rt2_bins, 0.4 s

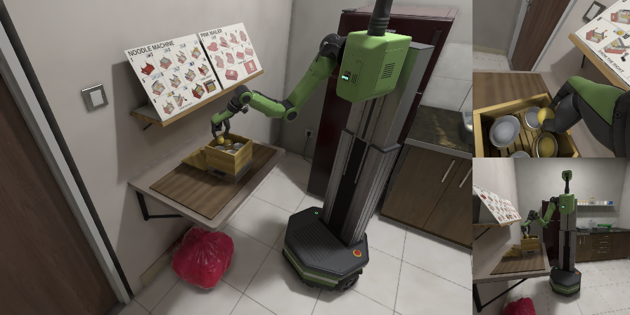R 593 -261 212, 2 -2 -100, 95 -32 3, 12, tips 15 27 124, 15 65 126, 7 44 67, -10 41 60. Base. Camera 995 727 828, -36 -74 -57, -90 45 -1

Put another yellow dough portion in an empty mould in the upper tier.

0 136 133 118 128 133 135 255 128 128 128 128 128 128 128 128 128 128 128 128 128 128 128
